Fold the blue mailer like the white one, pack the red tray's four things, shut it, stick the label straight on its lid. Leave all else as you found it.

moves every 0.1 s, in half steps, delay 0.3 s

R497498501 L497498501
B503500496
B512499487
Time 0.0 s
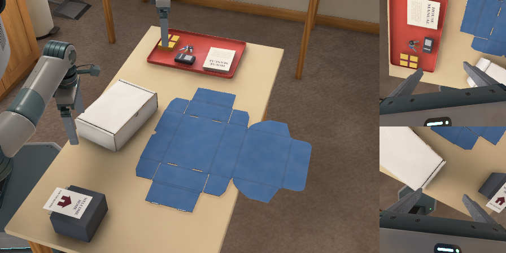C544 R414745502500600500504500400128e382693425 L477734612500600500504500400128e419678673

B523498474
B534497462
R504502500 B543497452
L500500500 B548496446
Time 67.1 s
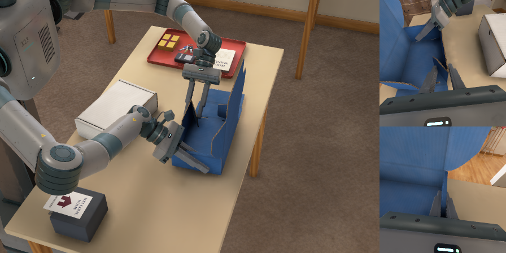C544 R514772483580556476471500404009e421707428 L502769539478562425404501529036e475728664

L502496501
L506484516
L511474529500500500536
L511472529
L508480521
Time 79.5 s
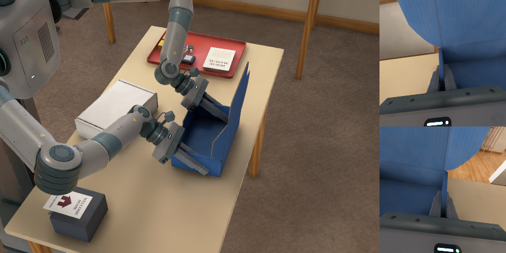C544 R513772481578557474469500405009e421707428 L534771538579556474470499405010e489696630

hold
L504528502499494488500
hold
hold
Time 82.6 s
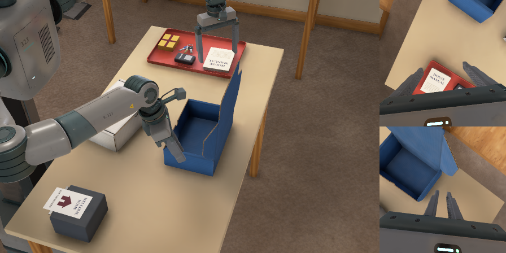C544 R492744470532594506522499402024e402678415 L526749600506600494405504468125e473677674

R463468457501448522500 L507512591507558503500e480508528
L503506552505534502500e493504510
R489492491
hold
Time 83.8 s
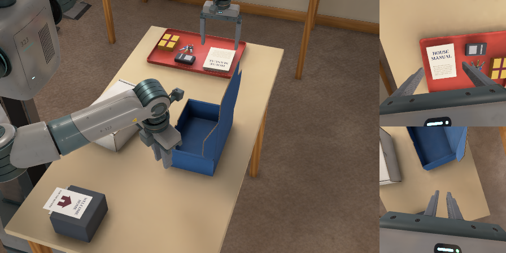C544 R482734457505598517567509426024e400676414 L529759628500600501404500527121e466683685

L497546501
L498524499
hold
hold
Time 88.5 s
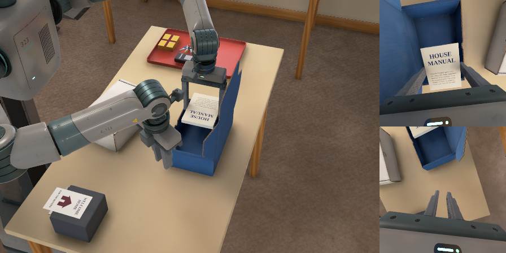C544 R482734457505598517567509426024e400676414 L510753526499600501405499530105e487676610

L496602489
L498594499
L497576501e502548492
L497548501e500528491
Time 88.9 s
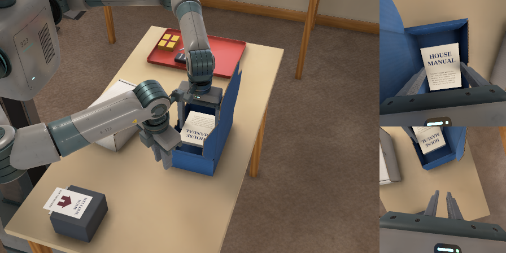C544 R482734457505598517567509426024e400676414 L508763514500600501405500530105e486681596

hold
hold
hold
hold
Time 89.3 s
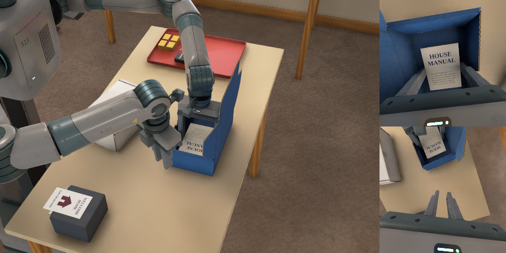C544 R482734457505598517567509426024e400676414 L507775513500600500405500530105e487689594

L498500504500500500510
L498500504500500500508
hold
L499498502
L499474502
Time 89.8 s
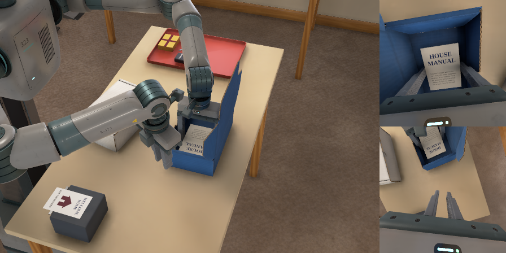C544 R482734457505598517567509426024e400676414 L507775513500600500405500531114e487689594

L499430502
L499392506
L500374513e495432511
L508390541
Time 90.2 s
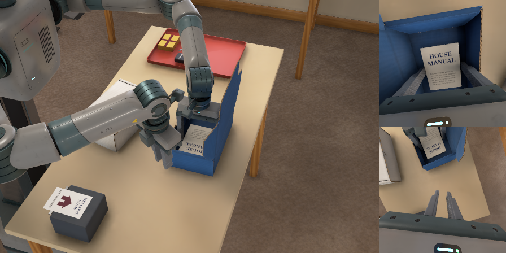C544 R482734457505598517567509426024e400676414 L507775514500600500405500531113e487689594

L514424579
L523458614
L528478636e511486621
L529484643e506490626
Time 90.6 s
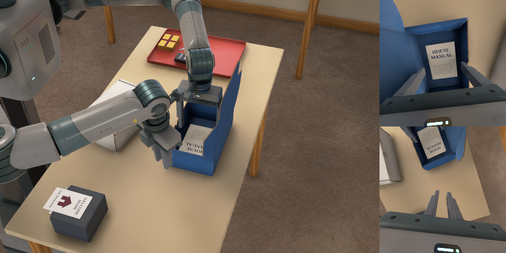C544 R482734457505598517567509426024e400676414 L508758515500600500405500531113e486679597

L528486645e500492625
L527486644e494494625
L524488645502498501500
L516490644500490500500
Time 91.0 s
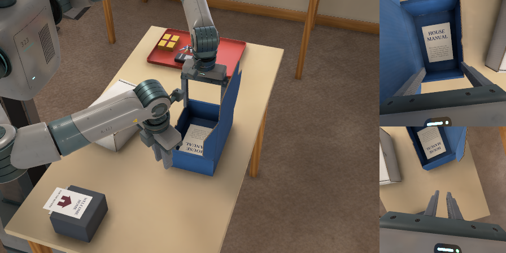C544 R482734457505598517567509426024e400676414 L512753534500600500405500531113e488675616

L499492642500478500500
L480496640500464500500
L461498638502452501500e461494625
L448500637502442501500
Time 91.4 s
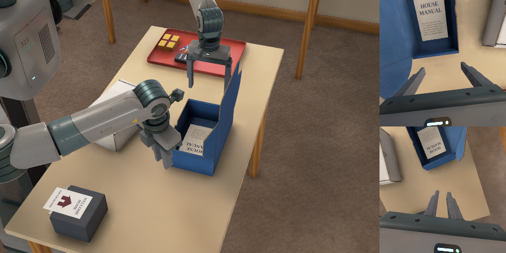C544 R482734457505598517567509426024e400676414 L516751557500600500404500529113e486674636

L441500634502438501500
L439502635501436503500
L439502635501436503500
L439504635499436502500
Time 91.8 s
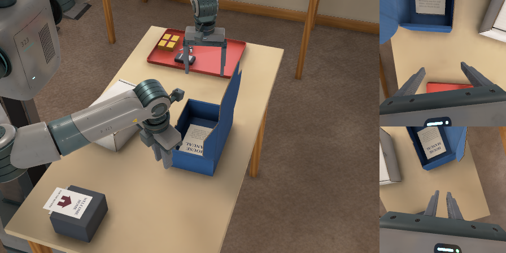C544 R482734457505598517567509426024e400676414 L512751579501600500400501507113e480674658

L439502635500436500500e420520617
L439502635502436501500e412520616
L439502635502436501500
L439502633502436501500
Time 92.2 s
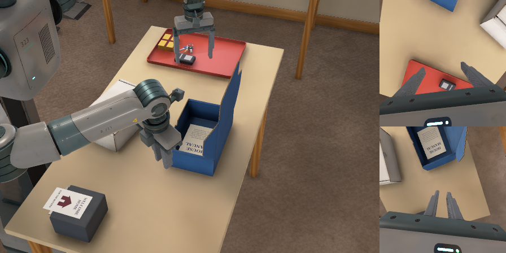C544 R482734457505598517567509426024e400676414 L502751600500600500404500472113e469676679

L439504633501436503500
L439502633501436503500
L437504634502436501500
L437502634502436501500
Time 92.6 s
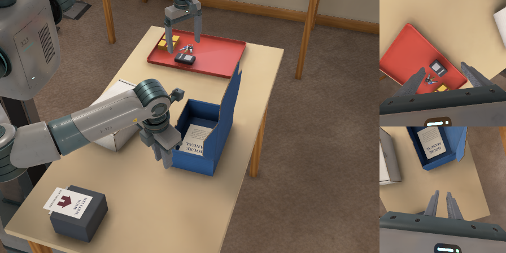C544 R482734457505598517567509426024e400676414 L493752621501600500420501440113e454680697

L438502632500436500500
L448502610500446500500
L466502570
L482500534502484501500
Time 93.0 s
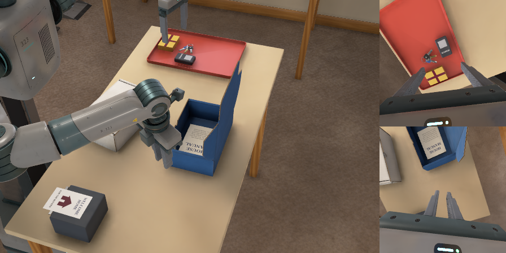C544 R482734457505598517567509426024e400676414 L483753643501600500446500416113e434689713

hold
hold
hold
hold
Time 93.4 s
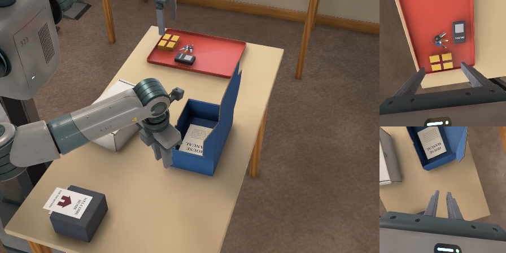C544 R482734457505598517567509426024e400676414 L477753656501600499467499406113e420696719

L499534502
L501570503500500500497
L499594502
L499592502
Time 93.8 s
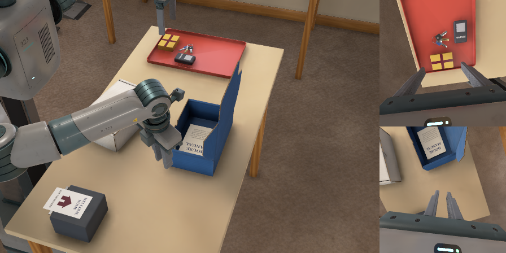C544 R482734457505598517567509426024e400676414 L477753657500600500467500405113e420696719

L497582501501500498497
L498568499
L498546499500500500497
hold
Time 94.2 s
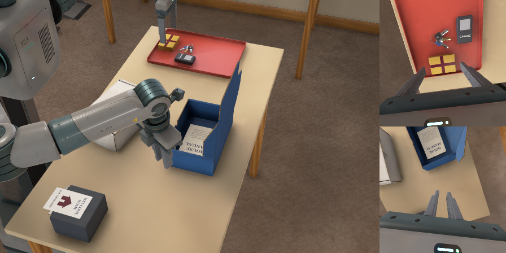C544 R482734457505598517567509426024e400676414 L477765657499600500467500405110e420697720

hold
hold
hold
L498498499501500498497
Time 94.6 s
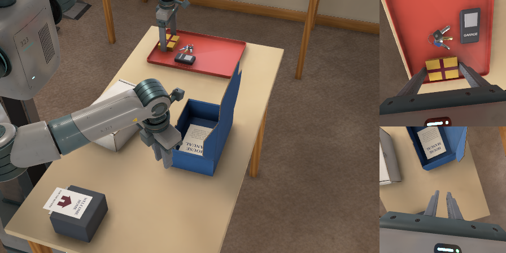C544 R482734457505598517567509426024e400676414 L477774657499600500467500405104e420698719

L498498499501500498497
L498498499500500500497
hold
L498498499500500500497
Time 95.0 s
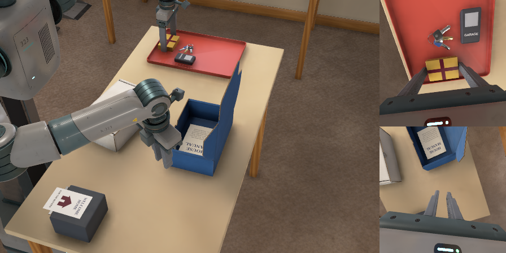C544 R482734457505598517567509426024e400676414 L477775657500600500467500405101e420698719

hold
L498498499500500500497
hold
L498498499500500500497
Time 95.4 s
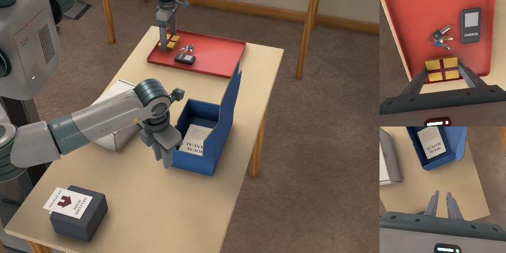C544 R482734457505598517567509426024e400676414 L477775657500600500467500405095e420698719

hold
L498498499501500498497
hold
L498486499500500500497
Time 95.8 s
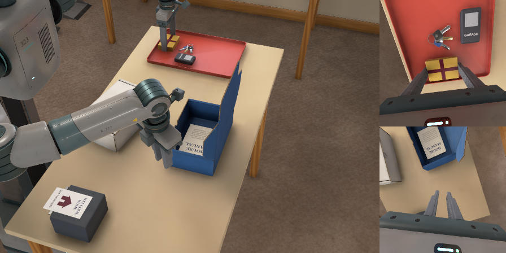C544 R482734457505598517567509426024e400676414 L477775657500600500467500405090e420698719

L498468499500500500497
L498448499500500500497
L498436499500500500497
L496442498500500500497
L498460499500500500497
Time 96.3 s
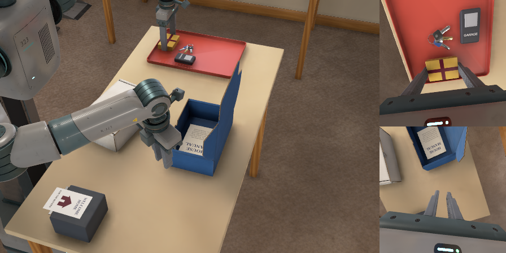C544 R482734457505598517567509426024e400676414 L477773657500600500467500405090e420698719

L497480501500500500497
L498492499500500500497
L498496499500500500497
L498498499500500500497
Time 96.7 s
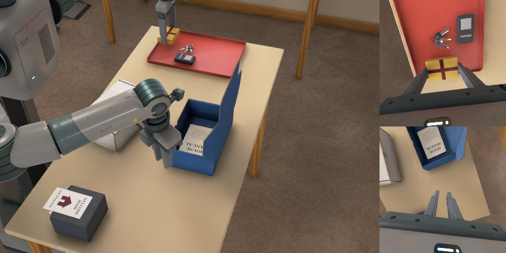C544 R482734457505598517567509426024e400676414 L477765657500600500467500405090e420697720

L498498499500500500497
L506482483500506500497
L518454451500516500497
L533436418500528500497e587452458
L544438395501538498497e609436444
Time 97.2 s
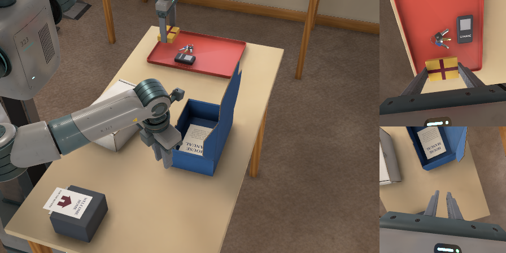C544 R482734457505598517567509426024e400676414 L477764657500600500467500405090e420697720

L549454379501546498500
L552472372500550500500
L554484367500552500500
L556492363498552499500
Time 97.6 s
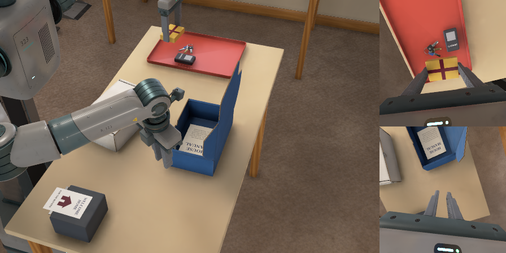C544 R482734457505598517567509426024e400676414 L483756645500600500453500412090e430692715

L557494361498554499500
L556494363498554499500e606458383
L555494360498554499500
L556494363498554499500
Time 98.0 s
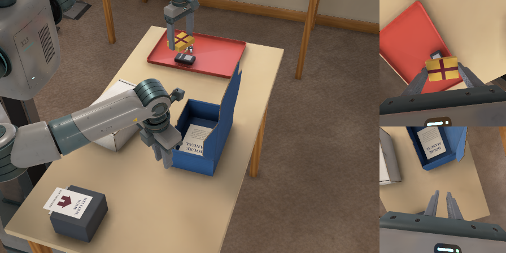C544 R482734457505599517567509426024e400676414 L492754624500600501430500428090e450682701

L556496363498554499500
L556496363498554499500
L556496363499554497500
L556494363499554497500e562494364
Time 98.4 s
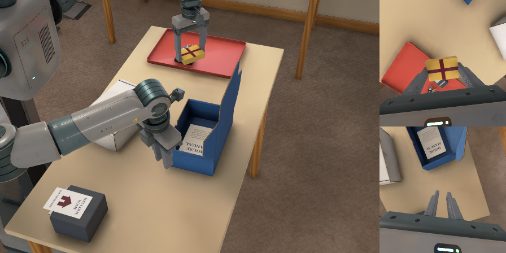C544 R482734457505598517567509426024e400676414 L501753603499600501412500452090e467676682

L552494361499552497500e555496360
L546494361498550499500e547502363
L533496361498546499500e540502360
L516498360498542499500
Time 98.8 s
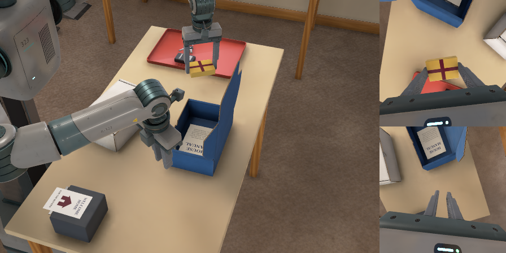C544 R482734457505598517567509426024e400676414 L511753581499600501402500480090e478674662

L497500358499536497500
L482500357499532497500
L473500356498530499500e510510366
L471500357498530499500e504510361
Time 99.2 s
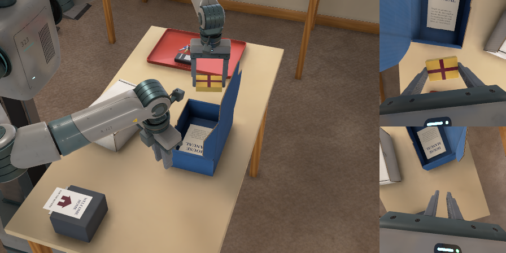C544 R482734457505598517567509426024e400676414 L516752559499600501400499505090e485674640

L472512369498528499500e499516372
L476530388498522499500e497528391
L483554422498516499500e499542420
L489580456e502552448
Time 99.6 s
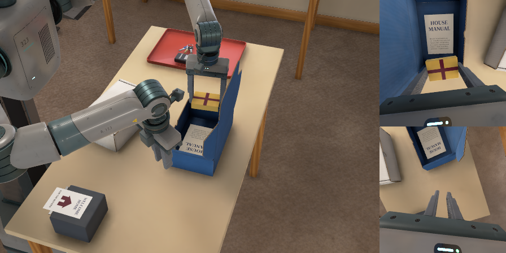C544 R482734457505598517567509426024e400676414 L513753536500600501403499522090e488675619

L494592484
L497584497498502499497
L497562501498500499497
L497536501498500499497
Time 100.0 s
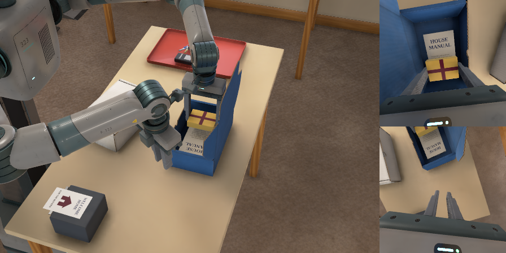C544 R482734457505598517567509426024e400676414 L511762523500600501405500531090e488680604

L499514502500500500497
hold
L498502504500500500500
hold
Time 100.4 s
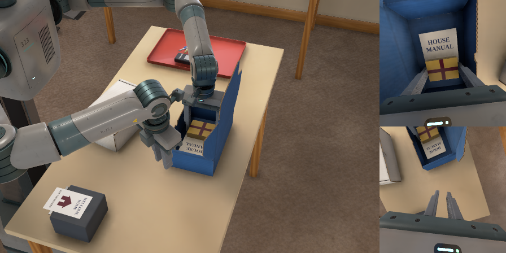C544 R482734457505598517567509426024e400676414 L511772522500600500405500531090e488687603

hold
hold
hold
L499498502
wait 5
L498498504500500500497
L498498504500500500497
L498498504500500500508
hold
